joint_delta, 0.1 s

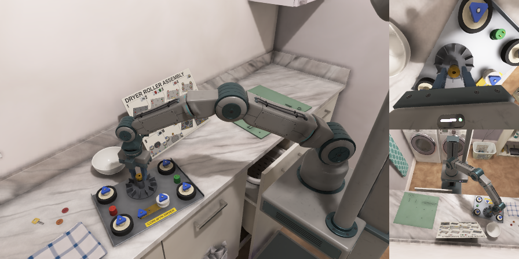R joints -45 59 -3 55 2 67 104, 555 465 79, 1 -1 -100, -88 -47 0, 37. Torso joints 605. Base. Camera -138 802 821, 60 -55 -59, -70 -72 -4

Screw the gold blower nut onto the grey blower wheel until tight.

R527500560500448499230500 B500500500
